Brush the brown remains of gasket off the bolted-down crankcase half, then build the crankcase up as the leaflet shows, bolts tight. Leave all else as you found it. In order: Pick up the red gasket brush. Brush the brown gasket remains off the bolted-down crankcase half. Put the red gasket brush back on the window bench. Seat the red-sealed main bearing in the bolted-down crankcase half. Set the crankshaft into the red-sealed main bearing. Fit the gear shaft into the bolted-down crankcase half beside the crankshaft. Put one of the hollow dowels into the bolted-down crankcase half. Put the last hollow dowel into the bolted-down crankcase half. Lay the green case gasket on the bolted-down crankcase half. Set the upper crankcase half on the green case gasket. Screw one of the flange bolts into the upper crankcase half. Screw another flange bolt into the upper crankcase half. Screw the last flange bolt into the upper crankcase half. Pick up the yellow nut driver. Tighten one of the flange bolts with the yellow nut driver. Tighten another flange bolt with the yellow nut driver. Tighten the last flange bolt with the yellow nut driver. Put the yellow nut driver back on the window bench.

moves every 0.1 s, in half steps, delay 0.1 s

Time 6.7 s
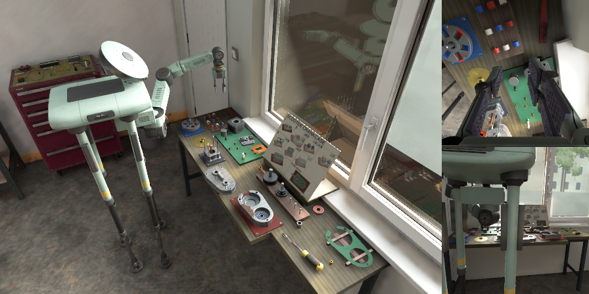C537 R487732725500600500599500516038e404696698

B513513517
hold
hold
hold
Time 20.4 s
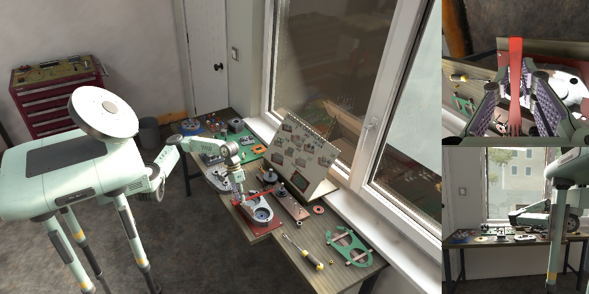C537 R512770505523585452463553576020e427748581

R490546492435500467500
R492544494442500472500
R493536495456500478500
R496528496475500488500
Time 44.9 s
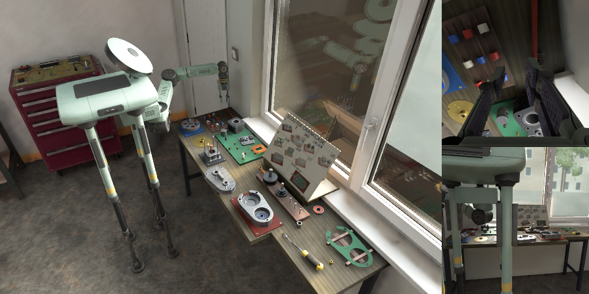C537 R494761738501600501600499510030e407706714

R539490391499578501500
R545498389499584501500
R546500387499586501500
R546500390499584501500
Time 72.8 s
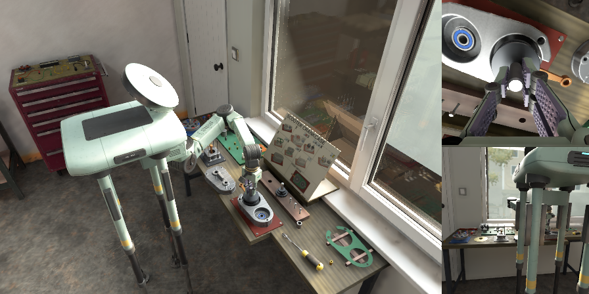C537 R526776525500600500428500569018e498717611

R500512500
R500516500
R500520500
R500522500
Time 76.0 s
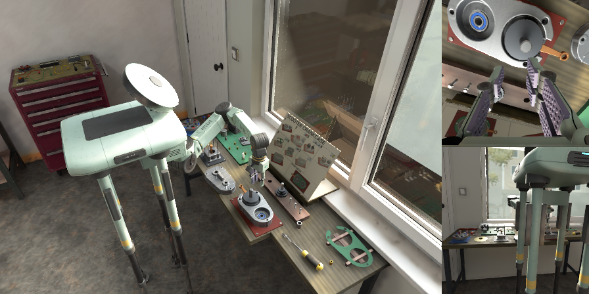C537 R537763529500600500428500569036e498713610

R610510537
R602514534
R585520528
R553526517
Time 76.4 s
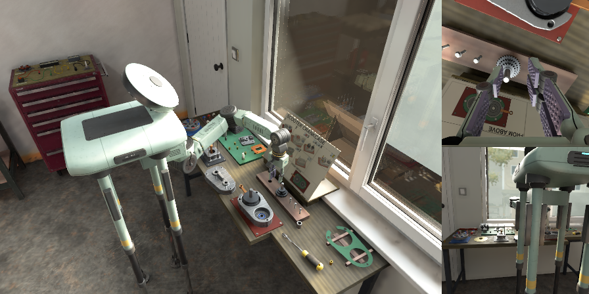C537 R561765537499600500428500570035e504716606

R522530507
R507520502
hold
hold
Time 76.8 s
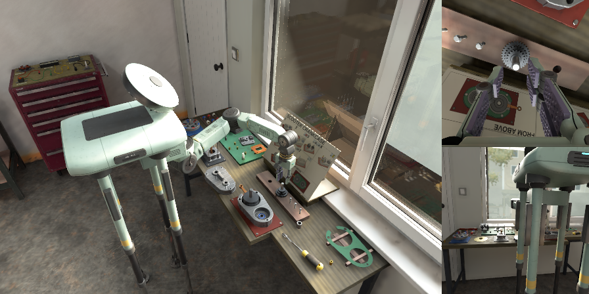C537 R568770539500600500428500570035e506719604

R499510501500500500492
R499520501
R500528500
R500532500
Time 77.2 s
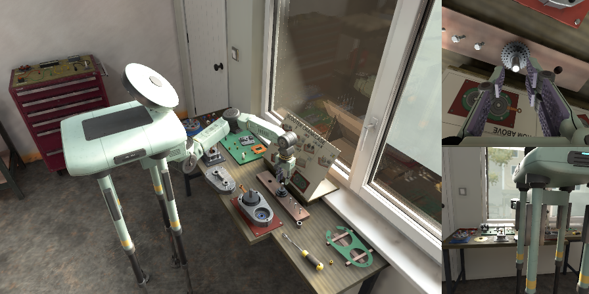C537 R568773539500600500428500570028e506720605

R500534500
R500534500
R499530499
R500522500
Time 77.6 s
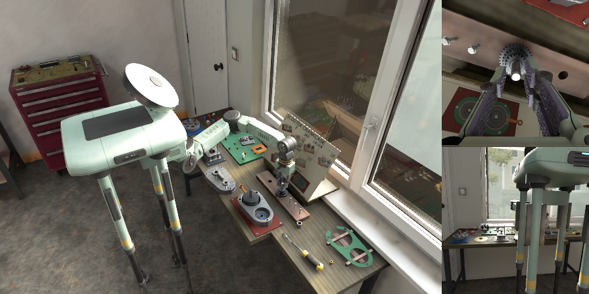C537 R568780539500600500428500570027e506724605

R500512500
hold
hold
R500500500500500500473
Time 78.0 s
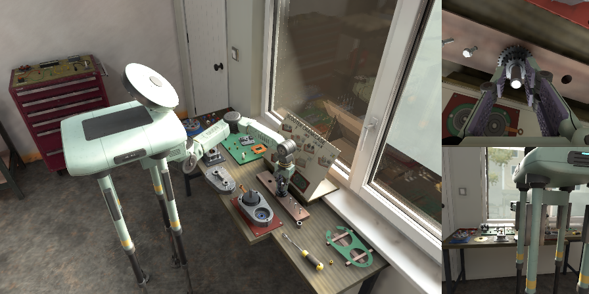C537 R568783539500600500428500570027e506725605

hold
hold
hold
hold
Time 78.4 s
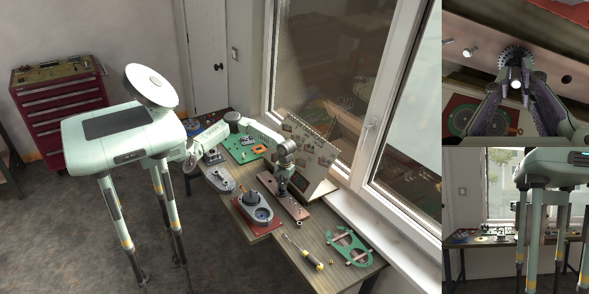C537 R568783539500600500428500570013e506725605

hold
hold
hold
hold
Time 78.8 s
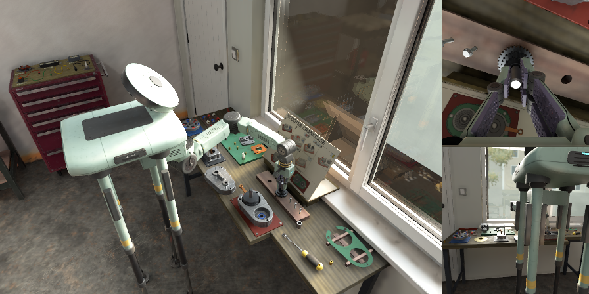C537 R568783539500600500428500570013e506725605

hold
hold
hold
R500484500
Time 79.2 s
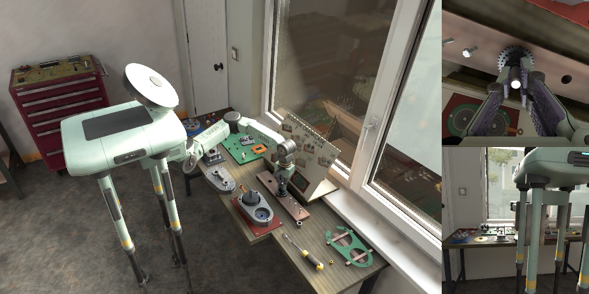C537 R568783539500600500428500570013e506725605

R499464499
R496440493
R488424481
R466438457
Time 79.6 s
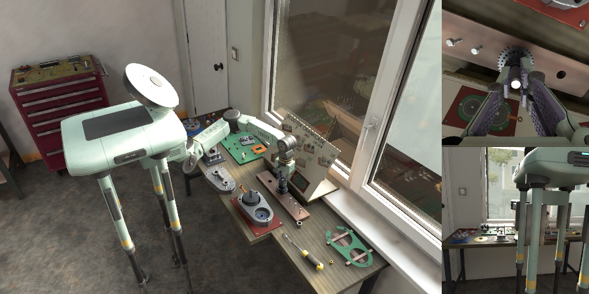C537 R567774538500600500428500570013e506722605

R448460431
R434480414
R428492406
R428496409
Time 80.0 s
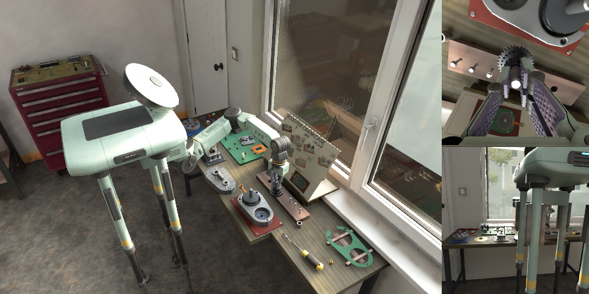C537 R555767523500600500428500570013e508716601

R437496419
R454498441
R472498463
R487496482
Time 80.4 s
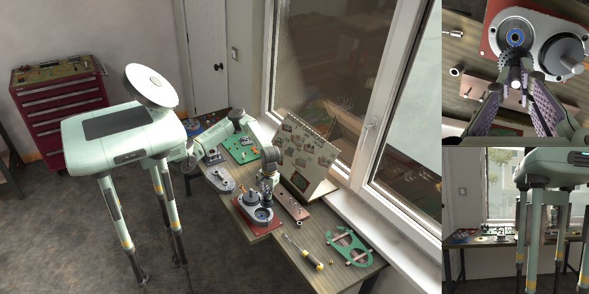C537 R543768507500600500428500570013e513713593

hold
hold
hold
R492506491
R484516482
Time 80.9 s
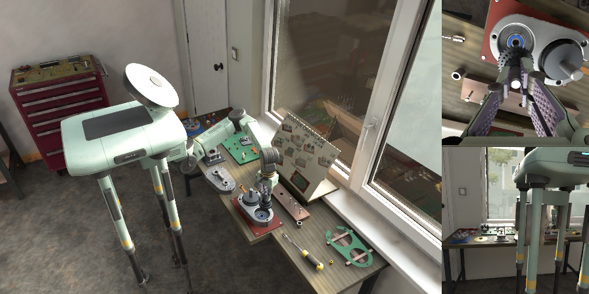C537 R542767506500600500428500570013e514713592

R480528478
R481534479
R488532490
R494528497
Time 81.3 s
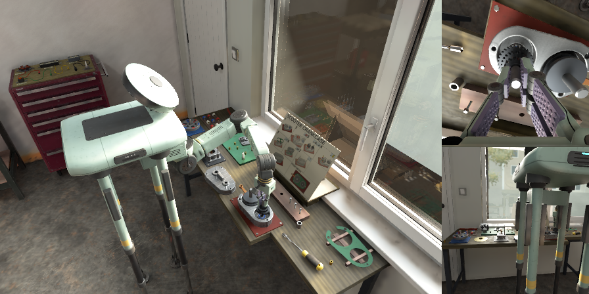C537 R538774502500600500428500570013e516715589

R499520499
R500512500
R500508500
R500512500
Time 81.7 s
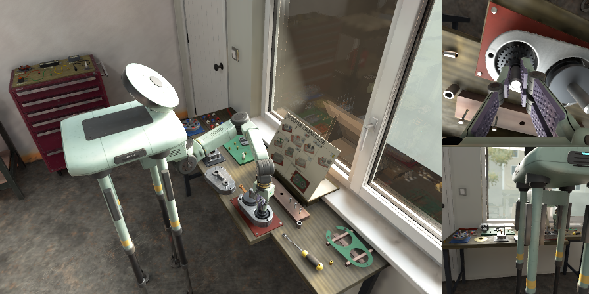C537 R538779501500600500428500570013e517717589

R500512500
R500506500
R500504500
hold
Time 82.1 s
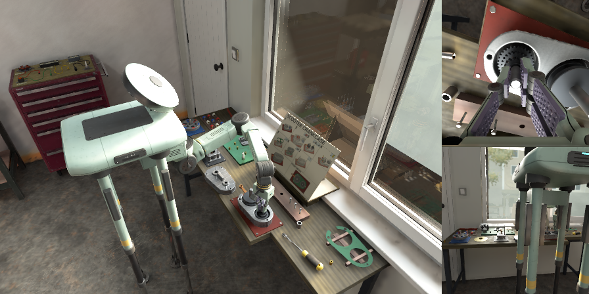C537 R538781501500600500428500570013e517718589

hold
R501502499
R501502499500500500514
hold
hold
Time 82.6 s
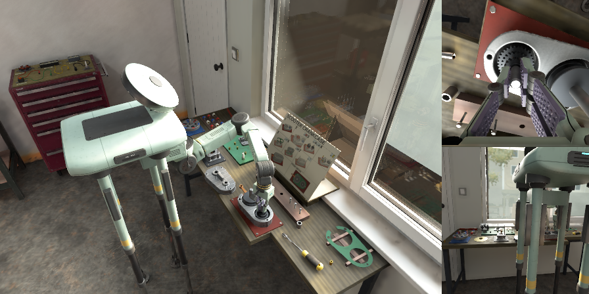C537 R538781501500600500428500570015e517718589

R500500500
hold
hold
R500498500
R500484500
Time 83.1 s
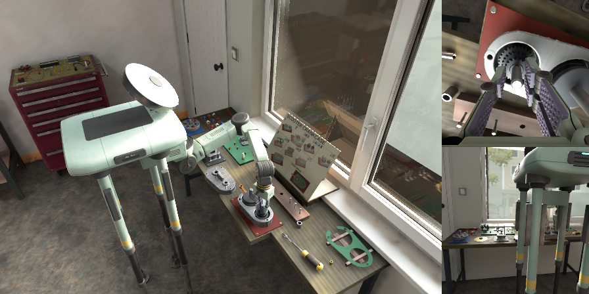C537 R538781501500600500428500570027e517718589

R500466500
R499444501
R498430504500498500500
R498424515500492500500
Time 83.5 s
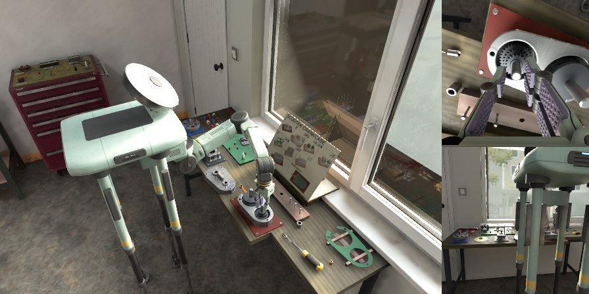C537 R538774501500600500428500570027e516715589

R497430530500484500505
R493446561501472501500
R489462589501458501500
R487482610500448500500
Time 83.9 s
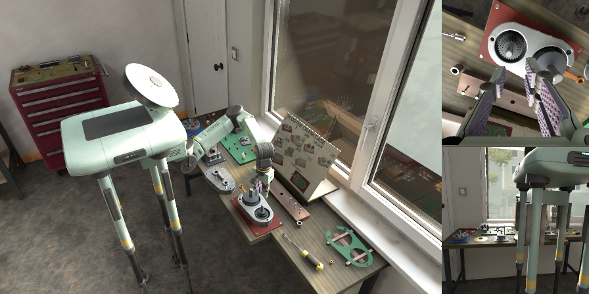C537 R537759508500600500420500560031e510707594

R482496617500444500500
R476500616501442501500
R469500615501440501500
R462500616501440501500
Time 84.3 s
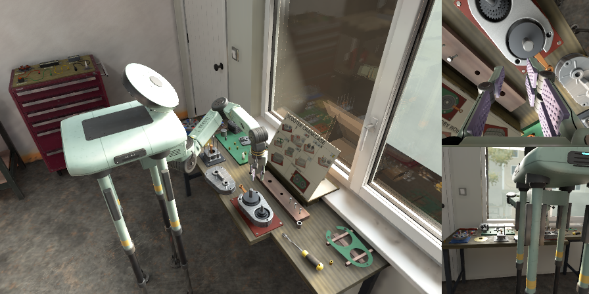C537 R533757533500600500403500523032e490706613

R458502611501440501500
R454502613500438500500
R451500610500438500500
R447500608501438501500
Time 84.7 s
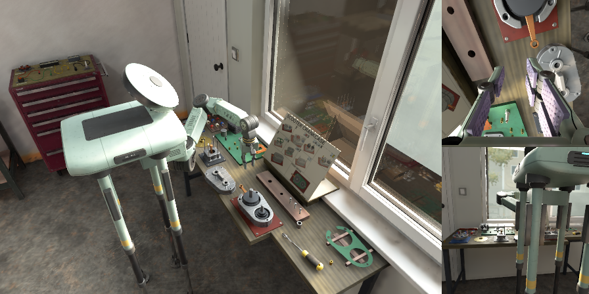C537 R524757558501600500403500476032e463707625

R443500606501438501500
R443500604501440501500
R443500606501438501500
R440500606501438501500
